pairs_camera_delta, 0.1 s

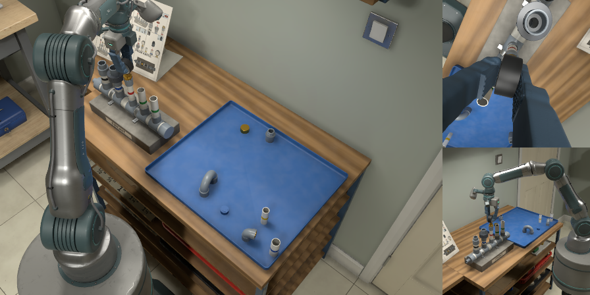R -308 -270 1424, -1 63 77, 41 -70 58, 21. Base. Camera 1209, 1 -63 -78

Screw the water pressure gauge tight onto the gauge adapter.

position x=+4 y=+6 z=+3 rotation rx=+0.2 ry=+15.1 rz=+18.6 grip=-9 | base forward=+0 left=+0 turn_left=+0.0
